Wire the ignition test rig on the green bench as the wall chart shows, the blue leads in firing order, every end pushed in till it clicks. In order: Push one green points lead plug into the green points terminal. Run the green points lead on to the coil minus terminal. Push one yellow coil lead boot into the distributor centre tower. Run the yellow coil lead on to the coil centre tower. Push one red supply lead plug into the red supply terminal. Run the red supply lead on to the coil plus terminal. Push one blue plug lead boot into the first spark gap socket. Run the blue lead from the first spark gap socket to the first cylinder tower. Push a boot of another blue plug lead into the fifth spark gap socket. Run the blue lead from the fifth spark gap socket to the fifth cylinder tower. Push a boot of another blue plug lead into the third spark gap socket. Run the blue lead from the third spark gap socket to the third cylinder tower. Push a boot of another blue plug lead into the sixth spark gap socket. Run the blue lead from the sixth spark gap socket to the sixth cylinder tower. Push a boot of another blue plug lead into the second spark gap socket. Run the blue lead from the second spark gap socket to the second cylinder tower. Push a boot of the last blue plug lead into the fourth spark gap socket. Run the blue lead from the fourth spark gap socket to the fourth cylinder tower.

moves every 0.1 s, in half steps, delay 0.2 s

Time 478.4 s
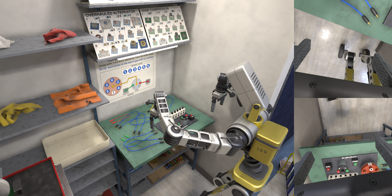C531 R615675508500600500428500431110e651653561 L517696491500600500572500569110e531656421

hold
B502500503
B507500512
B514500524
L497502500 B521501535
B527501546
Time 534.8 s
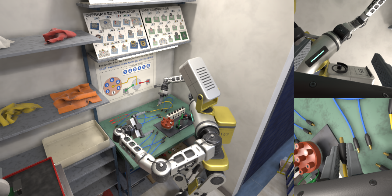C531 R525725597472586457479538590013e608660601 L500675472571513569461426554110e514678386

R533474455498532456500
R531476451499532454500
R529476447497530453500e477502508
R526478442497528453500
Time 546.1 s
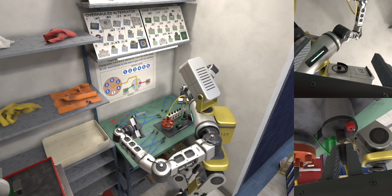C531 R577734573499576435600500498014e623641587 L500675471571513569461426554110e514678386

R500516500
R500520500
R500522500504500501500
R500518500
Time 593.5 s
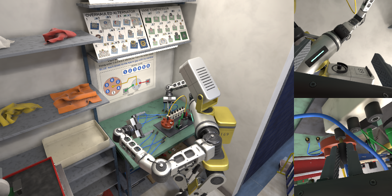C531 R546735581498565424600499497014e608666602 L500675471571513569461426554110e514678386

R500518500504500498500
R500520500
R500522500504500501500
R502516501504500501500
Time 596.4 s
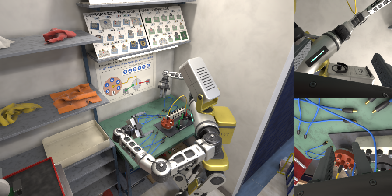C531 R529717611480587454575543550032e604668603 L500675472571513569461426554110e514678386

R441508489533466537500
R439512485533468537500e499510502
R439516482534468535500
R438518479535468533500
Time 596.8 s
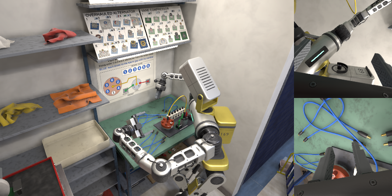C531 R517718609466589469547545576032e604669603 L500675471571513569461426554110e514678386

R437524478536468532500
R435532477536470529500
R433542476537470527500
R435548477535472526500
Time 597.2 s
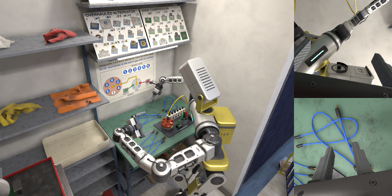C531 R503723605450585482516529594032e602670604 L500675471571513569461426554110e514678386

R439556482531478523500
R445560487525484516500
R456558492516490509500
R468548496506494505500
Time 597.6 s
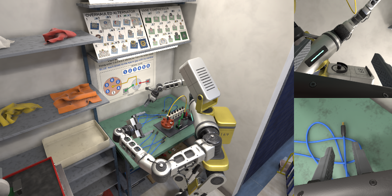C531 R489733600439578492494506600032e594670605 L500675472571513569461426554110e514678386

R483528500503498502500
hold
hold
hold
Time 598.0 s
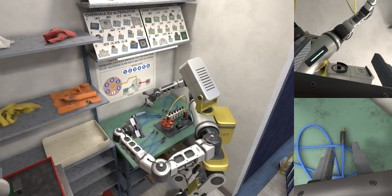C531 R483741599436577493490500599032e585672606 L500675472571513569461426554110e514678386

R482518497500510493496
R466536492499520484500
R458546489500524480500e422510495
R463544493500524483500e426506490
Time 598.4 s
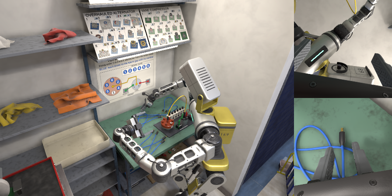C531 R481744599439579496495500600028e583673606 L500675472571513569461426554110e514678386

R470540497502516491500
R477542501
R484536501
R488526499
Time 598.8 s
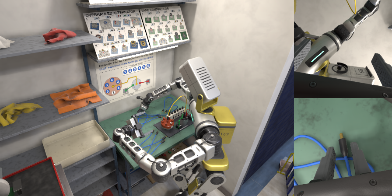C531 R473753598447585504509500600028e568675604 L500675471571513569461426554110e514678386

R493514500
R494508501
R499504502
hold
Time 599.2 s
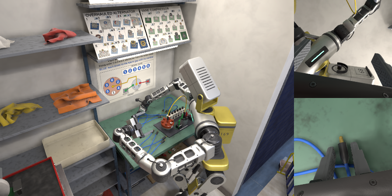C531 R471758598447585505509500600028e563677602 L500675471571513569461426554110e514678386

hold
hold
R500500500500500500472
hold
hold
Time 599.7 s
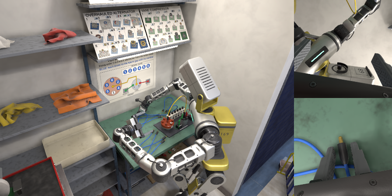C531 R471759598447585505509500600028e563677602 L500675471571513569461426554110e514678386

hold
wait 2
R494476501
R490448500
R488426493500498497500
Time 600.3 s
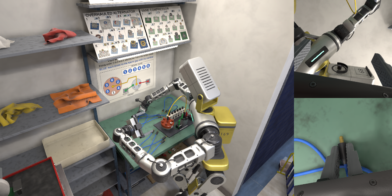C531 R471759598447585505509500600014e563677602 L500675472571513569461426554110e514678386

R487414483500496497500
R491400466498494496500
R497390450498492496500
R504386438499488494500
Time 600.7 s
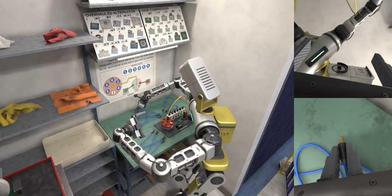C531 R469744596448585504507500600014e565674603 L500675472571513569461426554110e514678386

R510388433499486492500
R515392429498486489500e485472494
R519396424500486487500e476470492
R525398422501486486500e467468488
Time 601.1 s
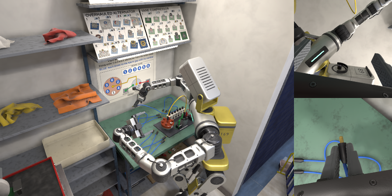C531 R469720584451587499499501600014e566670603 L500675471571513569461426554110e514678386

R531402421500486483500e464468485
R541406421501484478500e457464481
R551414418505482474500e453456476
R562424419507482468500
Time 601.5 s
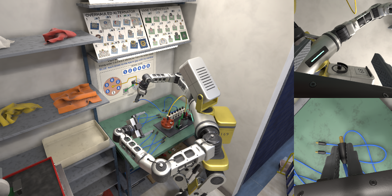C531 R474701570459591495490501600013e560663601 L500675472571513569461426554110e514678386

R574436423509482464500
R586456431510482460500
R595474439513482455500e467456468
R600498452516482452500e481450471
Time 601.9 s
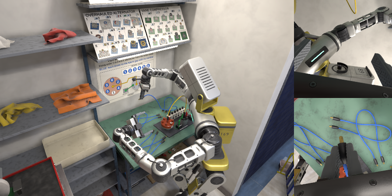C531 R488682551482598495476501597013e551654596 L500675471571513569461426554110e514678386

R602518466517484450500e492454477
R601538481518486449500e497460480
R600552489520488450500e499464482
R597566500520490453500e494482485
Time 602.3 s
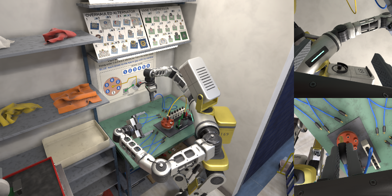C531 R509680541515599506464500593013e547645590 L500675471571513569461426554110e514678386

R591578508519490457500e483508493
R584588515518490459500e474528495
R576592519517492460500e468538496
R563594519515494466500
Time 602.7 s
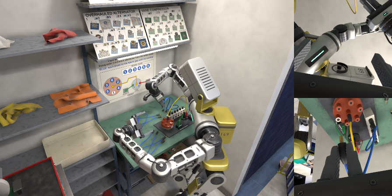C531 R530694541546586522456500590013e545641588 L500675471571513569461426554110e514678386

R551592518512494474500
R535586513507496483500
R517574507503498492500
R506560502501498498500
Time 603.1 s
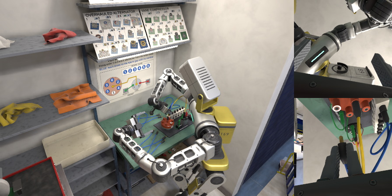C531 R544714545564569534451502587013e538651586 L500675472571513569461426554110e514678386

R502546501
R500526500
hold
hold
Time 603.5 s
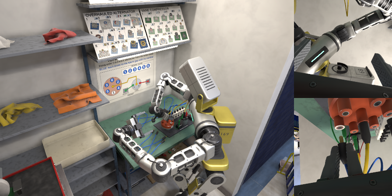C531 R546728546566565537450503586013e534658585 L500675471571513569461426554110e514678386

hold
hold
R498504499503500500500
R498508499504500501500
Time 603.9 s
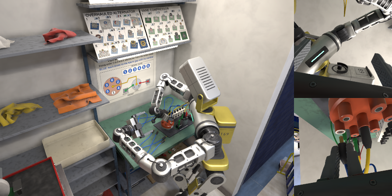C531 R546729546566566536450503586013e534659585 L500675471571513569461426554110e514678386

R500510500
R500512500502502501500
R500512500
R500510500
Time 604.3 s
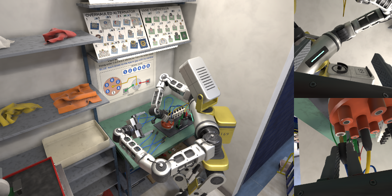C531 R546730546566565538450501586013e532659584 L500675471571513569461426554110e514678386

R500506500
hold
hold
R500504500
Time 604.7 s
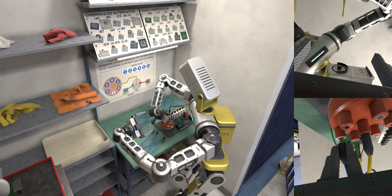C531 R546732546566565538450500587013e532660583 L500675471571513569461426554110e514678386

R500506500
R498510499
R500512500
R500514500
R500516500498500503500
R500520500
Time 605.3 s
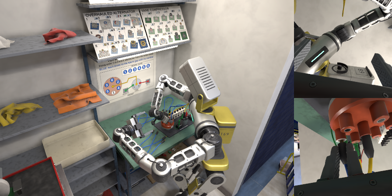C531 R546733546566564538450500587013e531661583 L500675471571513569461426554110e514678386

R500520500496500505500
R500516500
hold
hold
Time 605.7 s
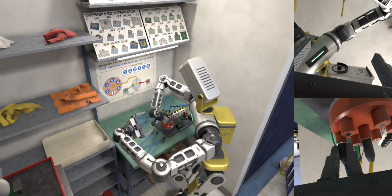C531 R546734546566564538450500587013e531662583 L500675471571513569461426554110e514678386

R500510500
R500504500496500505513
hold
hold
hold
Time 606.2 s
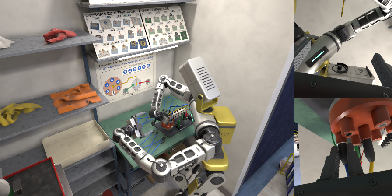C531 R546735546566565538450500586026e531662583 L500675471571513569461426554110e514678386

hold
hold
R500494500 L500496500
R500482500e502484501 L500484500e500484500
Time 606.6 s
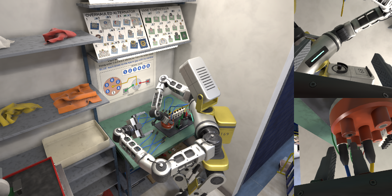C531 R546735546565566537450500586026e532662583 L500675471571513569461426554110e514678386

R500466500e502468501 L500466500e500468500
R500454500e503458502 L500454500e500458500
R500456500e503460502 L500456500e500460500
R500464500e502466501 L500464500e500466500
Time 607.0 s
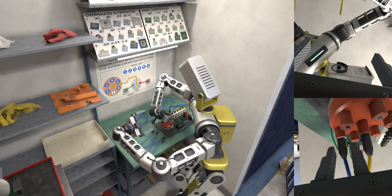C531 R546731546565566537450500586026e532658584 L500671472571513569461426554110e514674386

R500470500e500470500 L500472500e500472500
R500474500e500472500 L500474500e502472501
R500472500e500468500 L500470500e502468501
R500476500e498470499 L500476500e502470501
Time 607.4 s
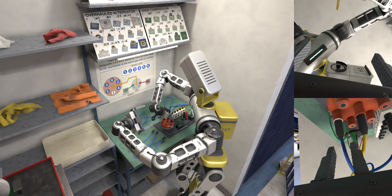C531 R546722546565566537450500586026e533650584 L500663471571513569461426554110e514666386

R500488500e497482498 L500490500e503484500
Le499494502
L500500500
hold
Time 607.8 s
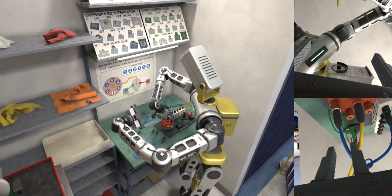C531 R546717546565566537450500586026e532645584 L500658471571513569461426554110e514661386

hold
R478492489
R455484480499502502500
R435484487491502506500
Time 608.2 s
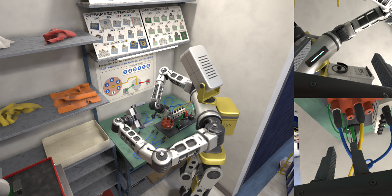C531 R546718546565566537450500586026e532645583 L500658472571513569461426554110e514661386

R424492506480502513506
R424506539470502520500
R431516566464502525500
R444522583460502527500
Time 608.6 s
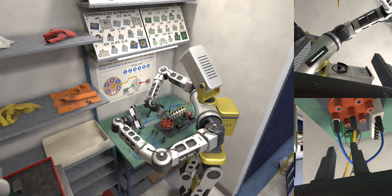C531 R535715543563570534451503587026e531643582 L500658471571513569461426554110e514661386

R453522587460502530500
R461522590461502529500
R468522591461500529500
R475522591463500530500
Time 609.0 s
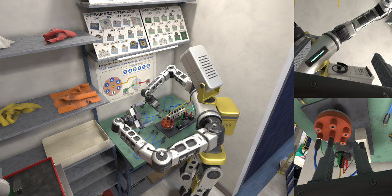C531 R520719560546588507450519585032e549646597 L500658472571513569461426554110e514661386

R481522593466500529500
R487520592467498528500
R494518592469496529500
R501516590470496530500
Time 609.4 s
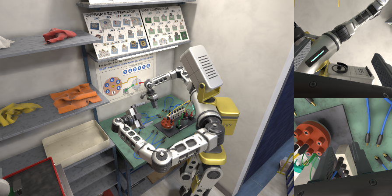C531 R515723580526595481445531578032e568651604 L500658472571513569461426554110e514661386

R509514589473496530500
R515514588476494529500
R521512585477494531500
R532512581480492530500
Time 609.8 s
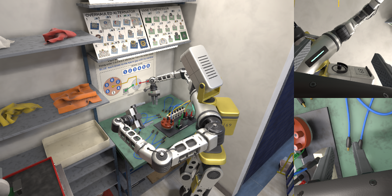C531 R515727599507591460437535569032e578654605 L500658472571513569461426554110e514661386

R543510579483492530500
R554510575486490529500
R564510568489490532500
R580512557496490532500
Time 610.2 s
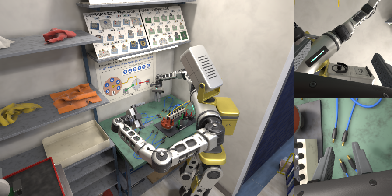C531 R522729617490584446426530560032e580656606 L500658471571513569461426554110e514661386

R589516544502490531500
R591522522507490528500
R579530501509490524500
R547538483508494516500
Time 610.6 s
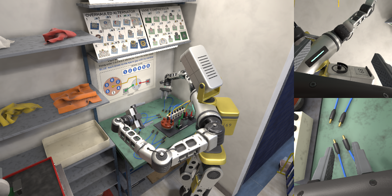C531 R538732630475577442417514554032e583657606 L500658472571513569461426554110e514661386

R519540477505496506500
R502526484
R499510494500500500500
hold
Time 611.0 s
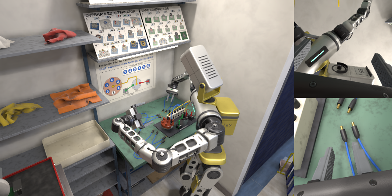C531 R549740628468577445413500550032e592655605 L500658471571513569461426554110e514661386

hold
R487526483500496500496
R476554465500492500500
R472564457500488500500
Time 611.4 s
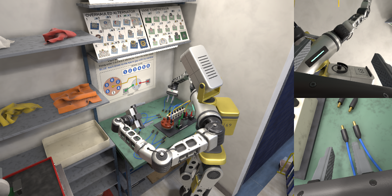C531 R549741627468577445413500550032e592655605 L500658471571513569461426554110e514661386

R477560461500488500500e455526497
R481548469e468528496
R485534476e482518497
R491520486500500500500e491514498
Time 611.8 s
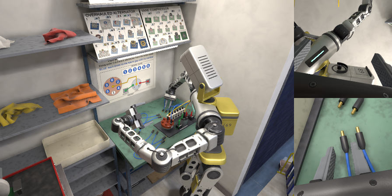C531 R545752620471577442410500544028e582659605 L500658472571513569461426554110e514661386

R493512492e494508498
hold
hold
hold
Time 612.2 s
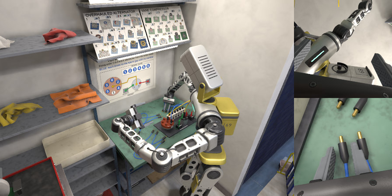C531 R542759615473576442410500543028e579663605 L500658472571513569461426554110e514661386

hold
hold
R500500500500500500472
hold
hold
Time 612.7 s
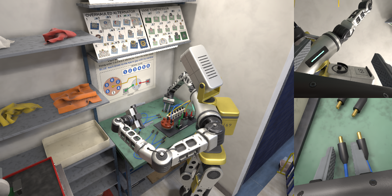C531 R542759615472576442410500543028e579663605 L500658472571513569461426554110e514661386

hold
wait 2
R498480496
R496458492
R496440492501502498500
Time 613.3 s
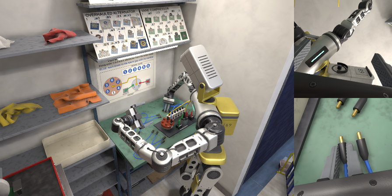C531 R541759615472576442410500543014e579663605 L500658471571513569461426554110e514661386

R497430490502504497500
R502418494503508492500
R508408499508514486500e577454490
R514404505510520480500e579452481
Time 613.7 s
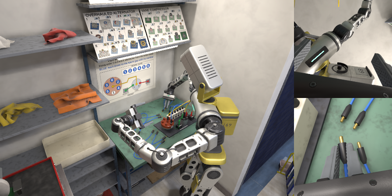C531 R541745613473578444411501545014e589654606 L500658472571513569461426554110e514661386

R518406506512524477500
R522410507513526472500
R527416507515528469500
R530422507517528467500
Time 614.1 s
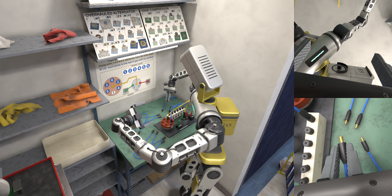C531 R544725614477586455419509558013e605643602 L500658472571513569461426554110e514661386

R532428504516530465500
R534436501516532462500
R536446499517532460500
R537456497518532459500
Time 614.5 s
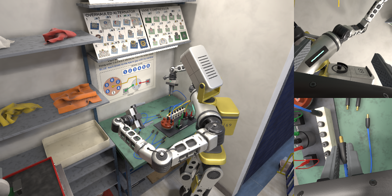C531 R551708616492595470438519576013e612631597 L500658472571513569461426554110e514661386

R536464495517532457500
R536474492515532456500
R537484487515532456500e471476499
R536496485518530456500
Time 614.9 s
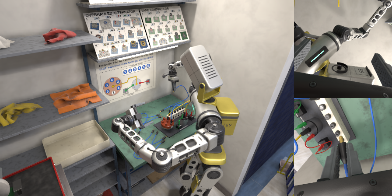C531 R559699615516597481465524591013e610621593 L500658471571513569461426554110e514661386

R533508482516530455500
R531522478515530456500
R528534476515530456500
R526550472513530455500
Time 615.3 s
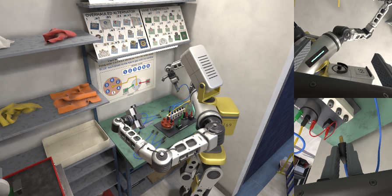C531 R566699611544589485494519598013e602616594 L500658471571513569461426554110e514661386

R521564471512528457500
R517578473512524464500
R514584478510520473500
R508578486506512482500
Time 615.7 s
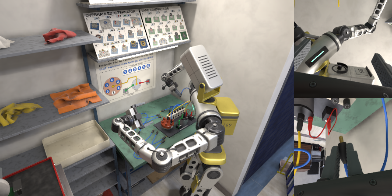C531 R571711605567572481519507598013e590624599 L500658472571513569461426554110e514661386

R503570492504506491500
R501558496
R498544499500500500500
R499524502
